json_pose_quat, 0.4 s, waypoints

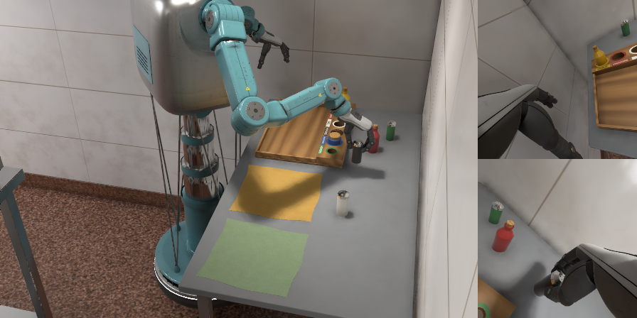R 367 -489 111, 0 0 -100, 75 -67 0, 24, tips 15 27 124, 21 66 125, 4 65 125. L 360 80 167, 1 0 -100, -100 0 -1, 96, tips 15 12 123, 21 -106 124, 4 -106 125. Base. Camera -594 -1765 1147, 33 76 -57, 91 -42 -3
{"right": {"position": [0.367, -0.489, 0.111], "rotation": [0.002, 0.913, 0.409, -0.001], "gripper": 0.024, "thumb": [0.015, 0.027, 0.124], "index": [0.021, 0.066, 0.125], "middle": [0.004, 0.065, 0.125]}, "left": {"position": [0.360, 0.080, 0.167], "rotation": [0.005, -0.707, 0.707, -0.003], "gripper": 0.096, "thumb": [0.015, 0.012, 0.123], "index": [0.021, -0.106, 0.124], "middle": [0.004, -0.106, 0.125]}, "base": [0.000, 0.000, 0.000]}

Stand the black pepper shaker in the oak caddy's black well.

{"right": {"position": [0.393, -0.397, 0.129], "rotation": [-0.002, 0.889, 0.458, 0.001], "gripper": 0.009, "thumb": [0.018, 0.052, 0.115], "index": [0.020, 0.049, 0.120], "middle": [0.005, 0.056, 0.122]}, "left": {"rotation": [0.000, -0.707, 0.707, 0.000]}}
